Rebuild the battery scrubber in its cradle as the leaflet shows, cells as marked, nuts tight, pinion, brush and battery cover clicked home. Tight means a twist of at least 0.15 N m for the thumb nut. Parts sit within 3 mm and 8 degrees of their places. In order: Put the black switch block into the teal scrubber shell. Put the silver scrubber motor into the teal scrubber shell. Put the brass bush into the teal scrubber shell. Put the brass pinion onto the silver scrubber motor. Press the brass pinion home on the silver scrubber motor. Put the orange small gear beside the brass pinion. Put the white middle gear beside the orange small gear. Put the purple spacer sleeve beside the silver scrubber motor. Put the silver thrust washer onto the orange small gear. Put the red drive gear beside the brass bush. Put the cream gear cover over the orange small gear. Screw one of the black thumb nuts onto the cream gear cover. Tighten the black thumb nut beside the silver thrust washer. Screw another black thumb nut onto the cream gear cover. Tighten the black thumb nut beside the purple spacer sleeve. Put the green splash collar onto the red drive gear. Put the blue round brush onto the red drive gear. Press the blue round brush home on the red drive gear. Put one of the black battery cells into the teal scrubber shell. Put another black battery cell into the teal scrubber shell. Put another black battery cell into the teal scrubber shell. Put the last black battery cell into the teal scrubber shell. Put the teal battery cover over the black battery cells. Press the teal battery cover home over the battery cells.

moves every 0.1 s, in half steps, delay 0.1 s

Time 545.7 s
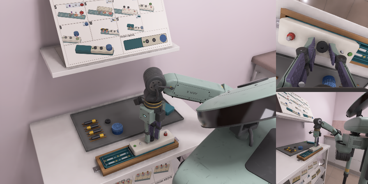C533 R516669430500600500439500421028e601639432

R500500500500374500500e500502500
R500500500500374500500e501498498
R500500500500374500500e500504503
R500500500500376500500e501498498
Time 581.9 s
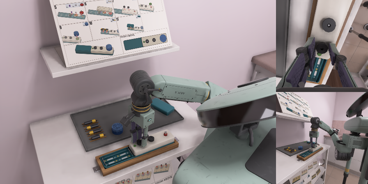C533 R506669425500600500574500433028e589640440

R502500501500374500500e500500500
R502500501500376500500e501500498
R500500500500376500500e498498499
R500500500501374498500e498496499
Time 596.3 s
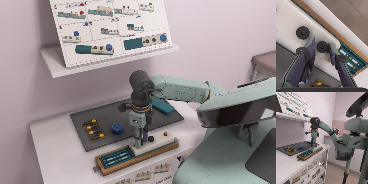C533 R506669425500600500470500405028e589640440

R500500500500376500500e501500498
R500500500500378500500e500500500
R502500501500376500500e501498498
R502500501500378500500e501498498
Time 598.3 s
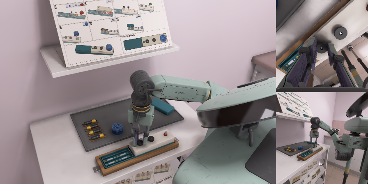C533 R506669425500600500596500472022e590639439

R500500500500620500500e506482487
R500500500500624500500e500498500
R499500502500622500500e500500500
R499500502500624500500e499502502
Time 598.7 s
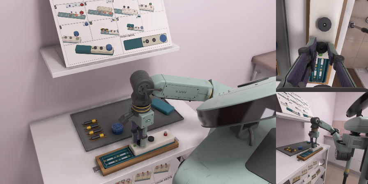C533 R506669425500600500545500411022e591635436

R499500502500624500500e500500500
R499500502502626501500e499502502
R499500502503622500500e500500500
R499500504503622500500e499502502
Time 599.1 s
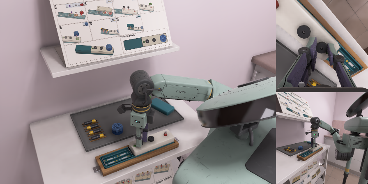C533 R506669424500600499460500408022e591635437

R499500504500624500500e501498498
R499500504501622498500e500498500
R500500503503624500500e501498498
R500502503503618500500e501500498
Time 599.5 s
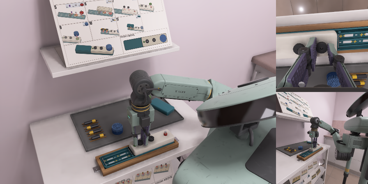C533 R506669424500600499404500472022e591635437

R502500504500576500500e501500498
R502500501500532500500
R502500501
hold
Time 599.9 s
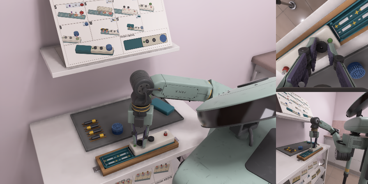C533 R506669425500600500401500516022e591635437

R502500501501502498510
R502500501501502498506
hold
hold
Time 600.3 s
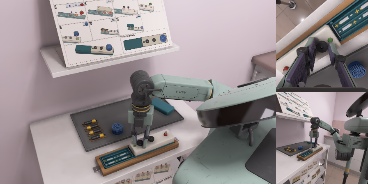C533 R506669425500600500401500517028e591635436

R500498500
R500486500
R500476503500494500500e488510514
R504476520502470501500e486530525
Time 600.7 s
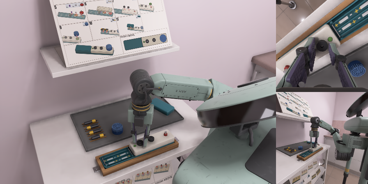C533 R506667425500600500401500517028e591634436

R507484541502442504500e502526513
R511492560506418505500e522514493
R516496573510406506500e537506479
R519502582515400507500e530534496
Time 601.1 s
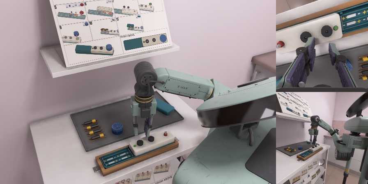C533 R507664434497600502404497473028e592638438

R518506589518398507500e525554508
R517508594522396508500e522564511
R517508597528398508500e521568510
R517508602534398506500e531544492
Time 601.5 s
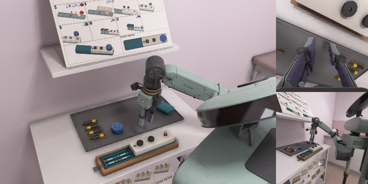C533 R511665452487599509446500416028e597647438

R516510604539402504500e538524477
R517508605545402500500e543510469
R517508605551404496500e533530481
R516508607556404490500e521548494
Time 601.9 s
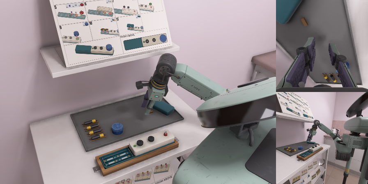C533 R514667474474594522512526404028e604654436

R515508605560404486500
R512506596558408479500
R511504591556410472500
R509504587550410464500
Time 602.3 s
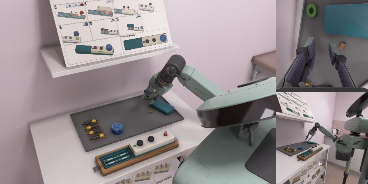C533 R518669495464586536569551449028e607664435

R504506581542414457500
R502506568532424457500
R501506557523432459500
R500506537515454471500
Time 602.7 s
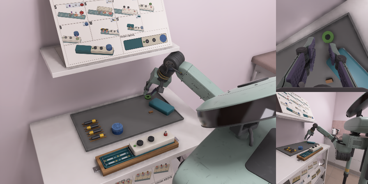C533 R519670510466586538594533510028e602665439

hold
R499500502503496497500
hold
R500500500500500500513
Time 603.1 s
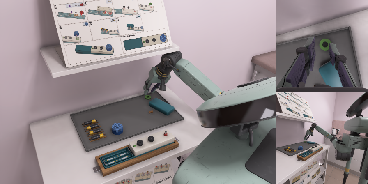C533 R519671513468587537594523526028e599662441

hold
hold
hold
hold
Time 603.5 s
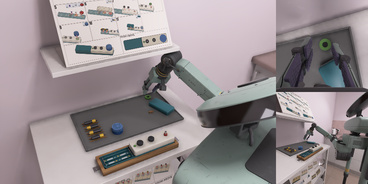C533 R519671513468587537594523526041e599662441

R500506500
R500514500
R497530503485500487500
R495544506465500470500
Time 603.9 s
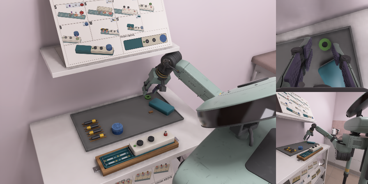C533 R519673513469588536594523525041e599663441

R491544508452500458500e394428546
R492534509446500453500e370412540
R496512505461502466500e393428526
R499500502482502484500e447464509
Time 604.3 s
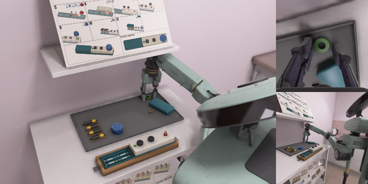C533 R517681515496600504598503521041e581651449

R503500500495500496500
hold
hold
R499500502502500501486
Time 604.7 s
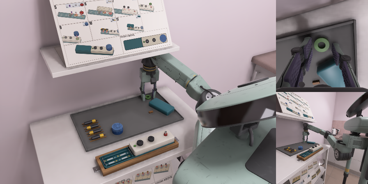C533 R517681515500600500598500521041e573647450

hold
R500500500
hold
hold
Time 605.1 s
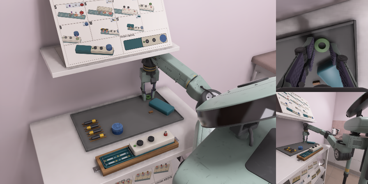C533 R517681515500600500598500521031e574647450

hold
R500500500500500500494
R501496498516500512500
R505488494538500530500
